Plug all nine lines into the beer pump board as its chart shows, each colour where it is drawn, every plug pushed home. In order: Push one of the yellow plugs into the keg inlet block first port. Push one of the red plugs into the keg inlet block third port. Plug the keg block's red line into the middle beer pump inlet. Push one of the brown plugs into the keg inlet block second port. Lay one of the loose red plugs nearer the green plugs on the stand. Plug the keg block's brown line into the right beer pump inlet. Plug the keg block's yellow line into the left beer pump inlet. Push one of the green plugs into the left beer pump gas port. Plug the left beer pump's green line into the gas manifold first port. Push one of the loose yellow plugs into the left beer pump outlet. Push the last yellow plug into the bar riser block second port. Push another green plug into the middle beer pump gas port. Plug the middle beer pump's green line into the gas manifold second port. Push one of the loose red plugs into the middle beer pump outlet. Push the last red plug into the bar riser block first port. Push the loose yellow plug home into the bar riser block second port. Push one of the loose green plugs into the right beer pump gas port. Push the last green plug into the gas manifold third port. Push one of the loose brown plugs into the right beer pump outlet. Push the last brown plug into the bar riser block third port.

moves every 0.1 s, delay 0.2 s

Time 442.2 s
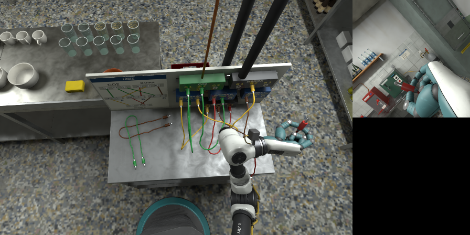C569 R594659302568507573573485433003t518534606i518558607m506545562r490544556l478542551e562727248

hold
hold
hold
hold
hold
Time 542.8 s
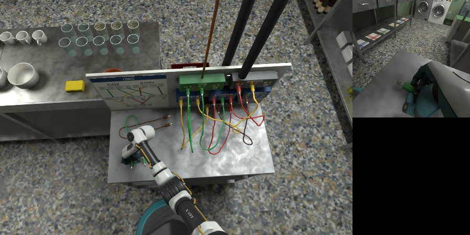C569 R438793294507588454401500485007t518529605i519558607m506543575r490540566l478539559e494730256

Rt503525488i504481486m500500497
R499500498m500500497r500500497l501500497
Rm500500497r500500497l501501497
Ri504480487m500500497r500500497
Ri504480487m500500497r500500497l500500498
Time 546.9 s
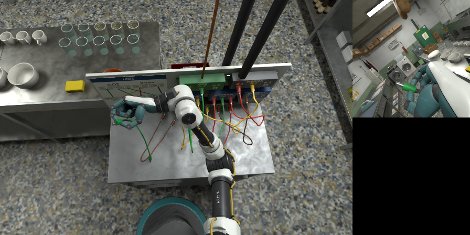C569 R453655300438515423421487560003t518534606i518558608m506546562r490544555l478543550e542710282

R505481480496497500500t501509496i502489493
R504485483496497500500t502510495i503488492
R504486483496497500500t501509496i502489493
R505485480495497499500
R505485478495496498500
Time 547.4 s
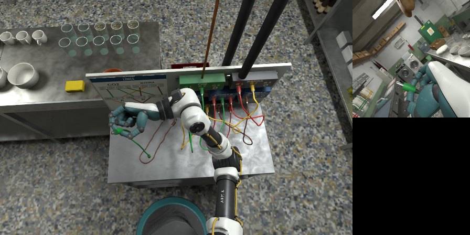C569 R457645290443508418418492557003t518534606i522558608m506545562r490543555l478542551e546706283

R503489483t502510496i503488493
R501494491498499499500t502509496i502489493
R499498497
hold
hold
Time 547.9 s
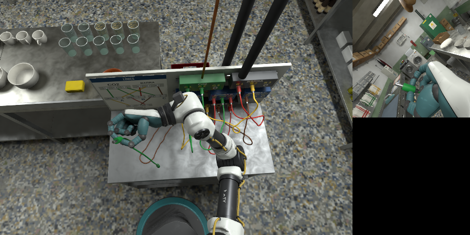C569 R459640283446504416416497554003t518534606i518558608m506545562r490543555l478542551e549704284

hold
hold
hold
R498498498
hold
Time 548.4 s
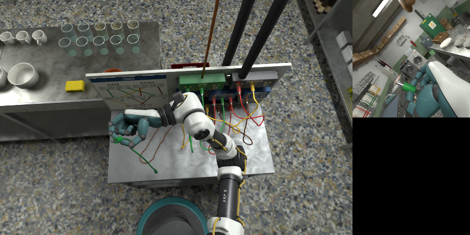C569 R459640283446504416416497554003t518534606i518558608m506545562r490543555l478542551e549704284

hold
hold
hold
hold
hold
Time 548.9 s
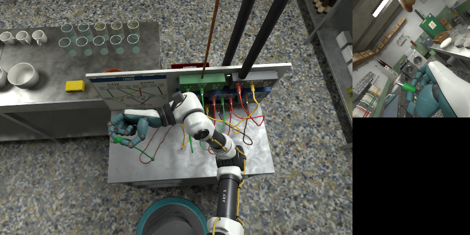C569 R458640283446504416416497554003t518534606i518558608m506545562r490543555l478542551e548704284

hold
hold
hold
hold
hold
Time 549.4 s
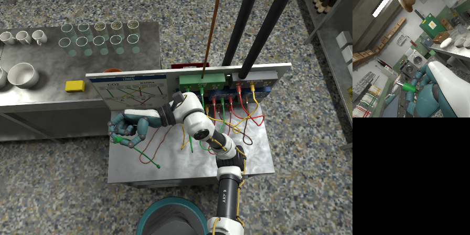C569 R458640283446504416416497554003t518534606i518558608m506545562r490543555l478542551e548704284

hold
hold
hold
hold
hold
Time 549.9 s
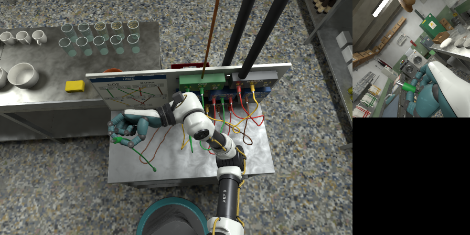C569 R458640283446504416416497554003t518534606i518558608m506545562r490543555l478542551e548704284

hold
hold
hold
hold
hold
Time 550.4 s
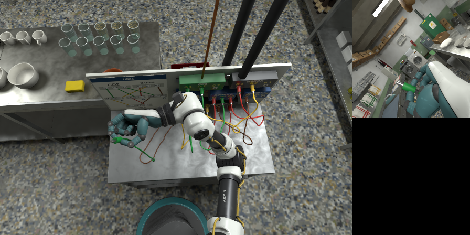C569 R458640283446504416416497554003t518534606i518558608m506545562r490543555l478542551e548704284

hold
hold
hold
hold
hold
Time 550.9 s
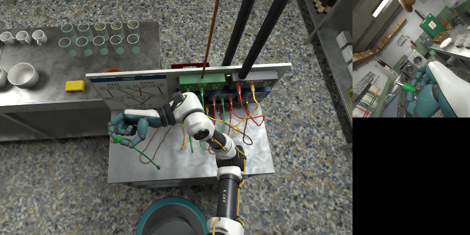C569 R458640283446504416416497554003t518534606i518558608m506545562r490543555l478542551e548704284

hold
hold
hold
hold
hold
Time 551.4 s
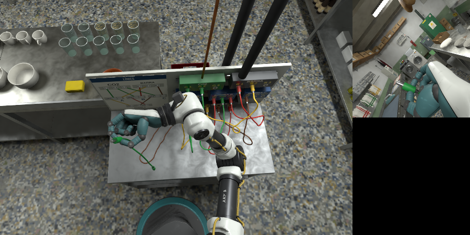C569 R458640283446504416416497554003t518534606i518558608m506545562r490543555l478542551e548704284

hold
hold
hold
hold
hold
